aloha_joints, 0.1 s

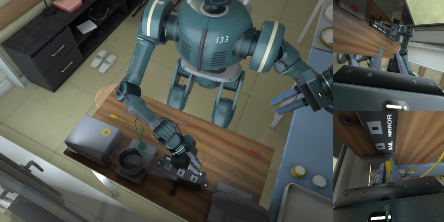R joints 54 6 -54 85 -116 77 145, 481 116 102, 7 62 -78, -99 -4 -12, 16. L joints 17 64 37 128 -60 99 61, 308 287 348, 38 -68 -63, 0 -68 73, 32. Torso joints 341. Base. Camera 797 154 936, -50 -24 -83, -38 92 -3
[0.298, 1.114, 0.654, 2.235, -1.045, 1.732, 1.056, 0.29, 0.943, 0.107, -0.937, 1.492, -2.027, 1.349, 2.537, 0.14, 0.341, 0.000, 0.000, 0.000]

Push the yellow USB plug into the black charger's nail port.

[0.298, 1.114, 0.654, 2.235, -1.044, 1.732, 1.057, 0.29, 0.940, 0.105, -0.908, 1.416, -2.007, 1.359, 2.598, 0.00, 0.341, 0.000, 0.000, 0.000]
